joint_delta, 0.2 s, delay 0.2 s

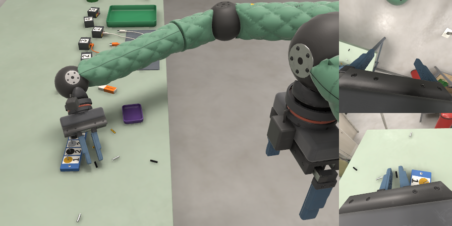R joints 78 38 -83 63 132 -78 92, 948 -223 27, -18 74 -64, 97 24 0, 18. L joints 103 44 -84 119 106 -99 77, 630 118 284, 0 0 -100, 0 100 0, 110. Torso joints 615. Camera 864 421 686, -13 -76 -64, -98 17 0

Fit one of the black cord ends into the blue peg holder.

R498500501499499500498500
